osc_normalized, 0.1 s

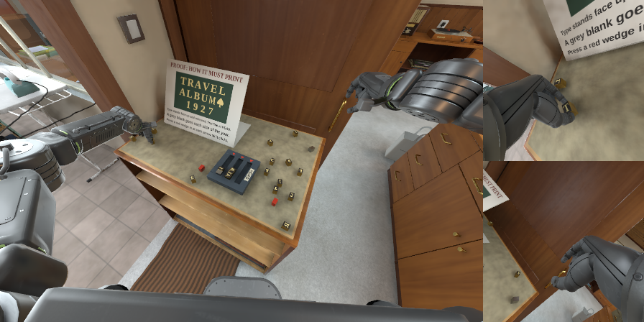R 541 -266 313, 47 0 -88, 88 0 47, 19, tips 12 17 104, 12 61 105, 6 36 63, -9 34 55, -18 32 50. L 670 447 37, 1 0 -100, -93 -37 -1, 10, tips 13 -23 104, 13 -53 105, 5 -37 62, -8 -34 55, -17 -33 50. Base. Camera 131 4 539, 64 3 -76, 5 -100 0

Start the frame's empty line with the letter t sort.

[0.000, 0.000, 0.000, 0.000, 0.000, 0.000, 0.53, 0.000, 0.000, 0.000, 0.000, 0.000, 0.000, 0.000, 0.000, 0.000, 0.000, 0.000, 0.000, 0.000, 0.000, 0.000, 0.000, 0.000, 0.000, 0.000, 0.000, 0.000, 1.00, -0.006, -0.011, -0.002, -0.001, 0.014, -0.003, 0.000, 0.000, 0.000, 0.000, 0.000, 0.000, 0.000, 0.000, 0.000, 0.000, 0.000, 0.000]
